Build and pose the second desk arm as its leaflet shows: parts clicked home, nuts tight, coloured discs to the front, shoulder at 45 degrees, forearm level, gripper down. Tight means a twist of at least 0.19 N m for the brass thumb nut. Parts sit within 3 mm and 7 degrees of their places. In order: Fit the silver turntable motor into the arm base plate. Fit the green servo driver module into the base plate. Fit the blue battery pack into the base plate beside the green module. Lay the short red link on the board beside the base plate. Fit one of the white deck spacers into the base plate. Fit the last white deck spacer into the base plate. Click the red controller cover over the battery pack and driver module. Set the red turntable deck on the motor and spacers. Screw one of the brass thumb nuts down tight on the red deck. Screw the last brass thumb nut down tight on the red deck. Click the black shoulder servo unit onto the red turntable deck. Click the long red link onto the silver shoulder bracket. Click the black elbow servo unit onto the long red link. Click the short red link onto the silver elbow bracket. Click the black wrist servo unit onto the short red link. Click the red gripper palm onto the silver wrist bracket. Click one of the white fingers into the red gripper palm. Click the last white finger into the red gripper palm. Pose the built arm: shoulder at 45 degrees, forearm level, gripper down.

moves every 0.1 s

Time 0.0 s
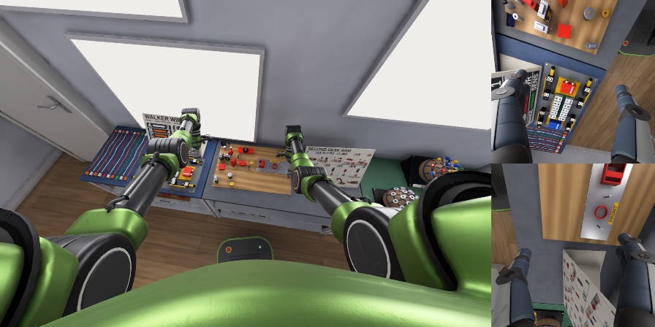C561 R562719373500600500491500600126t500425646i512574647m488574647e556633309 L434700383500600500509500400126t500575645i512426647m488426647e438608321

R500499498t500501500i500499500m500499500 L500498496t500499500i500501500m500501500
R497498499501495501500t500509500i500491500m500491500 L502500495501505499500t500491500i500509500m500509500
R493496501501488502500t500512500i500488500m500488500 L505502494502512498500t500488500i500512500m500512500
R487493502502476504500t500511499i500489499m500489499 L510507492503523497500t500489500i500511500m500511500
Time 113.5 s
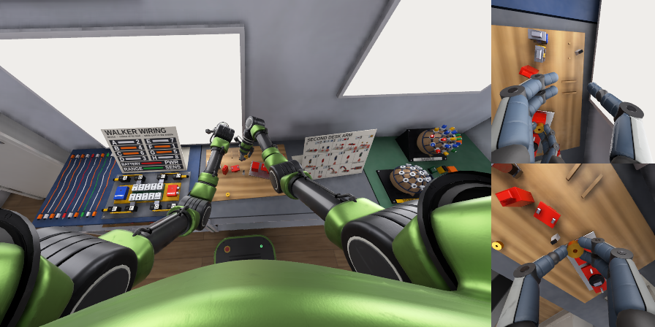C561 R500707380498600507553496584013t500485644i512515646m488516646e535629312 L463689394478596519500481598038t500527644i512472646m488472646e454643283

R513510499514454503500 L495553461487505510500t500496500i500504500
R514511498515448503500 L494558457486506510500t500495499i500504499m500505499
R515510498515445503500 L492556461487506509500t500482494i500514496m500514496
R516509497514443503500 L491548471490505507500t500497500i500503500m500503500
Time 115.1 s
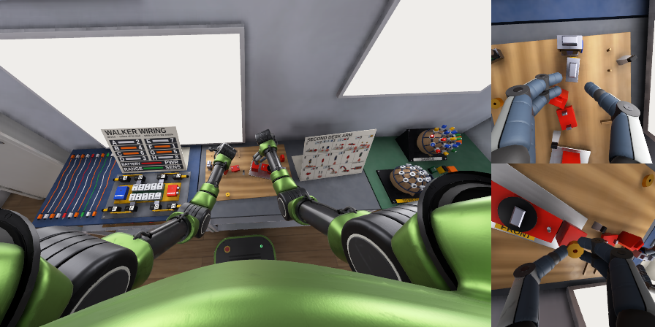C561 R520714377470595490417469453013t500485644i512515645m488515646e543643292 L459716379466594504509500600034t500526645i512475647m488475647e453645278

R516499494510439491500
R515499494510440490500
R513499494511441490500
R512499495511444490500
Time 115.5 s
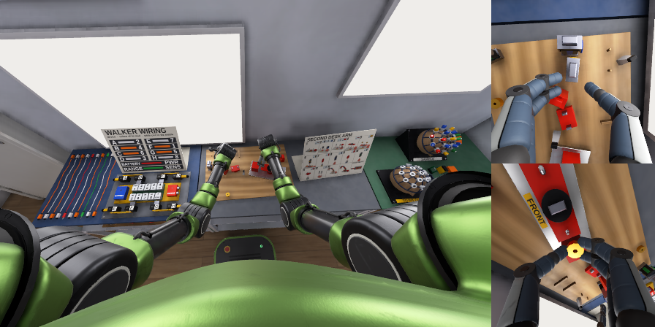C561 R525714375489598486463483408013t500485644i512515645m488515646e545647284 L459716379466594504509500600034t500526645i512475647m488475647e454645278

R509502496510452491500
R506504497509463493500
R503507498506477496500
R501509499503488498500t500526487i500476489m500476489
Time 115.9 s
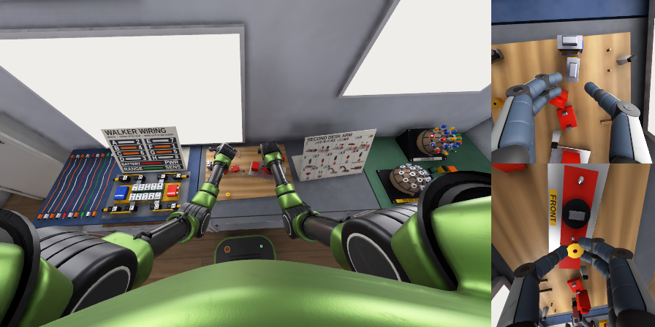C561 R527715375500600493501493400013t500485644i512515645m488515646e547649277 L459716379466594504509500600034t500526645i512475647m488475647e453645278

Rt500521490i500481491m500480491
R500504498t500519492i500482492m500481492
R500501499
Rt500520491
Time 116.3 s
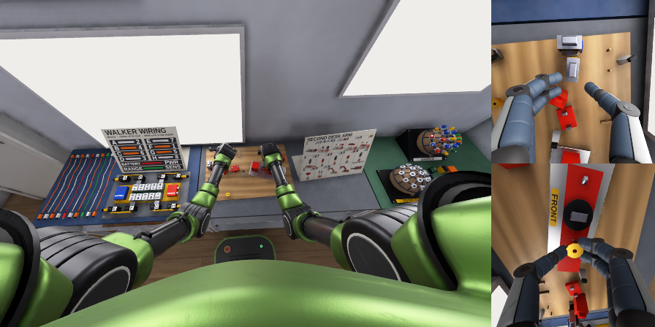C561 R527717375501600493503493400014t500485645i512515645m488515646e547649277 L459716379466594504509500600034t500526645i512475647m488475647e454645278

hold
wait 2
R500500499501500500500 L497507499
R500502499 L493515499
R500503499 L489527499
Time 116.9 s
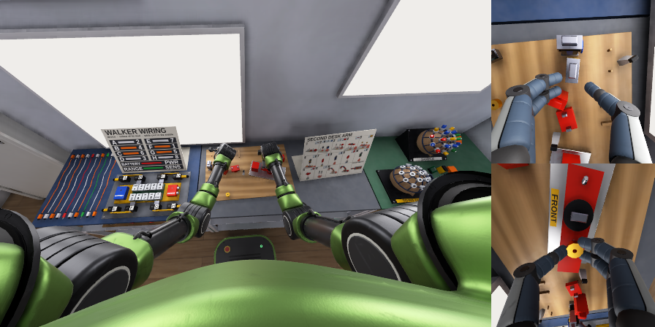C561 R527718375501600494503494400013t500485644i512515645m488515646e547649277 L458717379466594504510500600034t500526645i512475647m488475647e453645278

R500504499501500500500 L486535499500499500500
R500504499 L486536499
R500504499 L489530499
R500504499 L492521500
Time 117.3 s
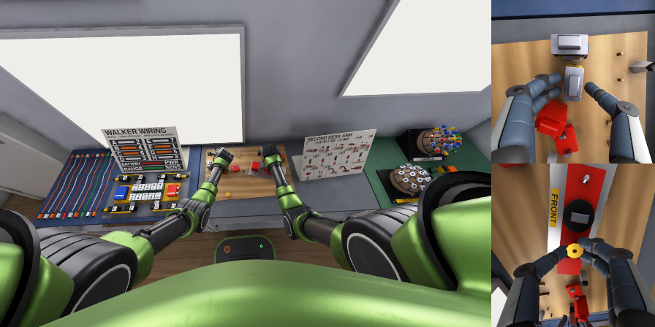C561 R528719375501600495503495400013t500485644i512515645m488515646e548649277 L454728379466594503509500600034t500526645i512475647m488475647e453644282

R500503499 L495513499
R500502499 L497507499
hold
hold
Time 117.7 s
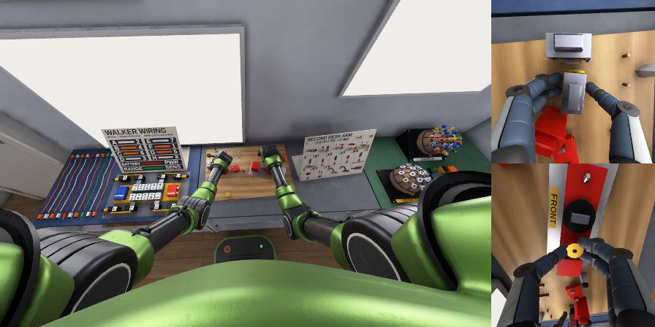C561 R528720375501600495503495400013t500485644i512515645m488515646e547649277 L452732379466594503509500600034t500526645i512475647m488475647e453643283

hold
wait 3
R500502499 L500498499500501500500t500495500i500505500m500505500
R500504499
R500504499 Lt500495500i500505500m500505500
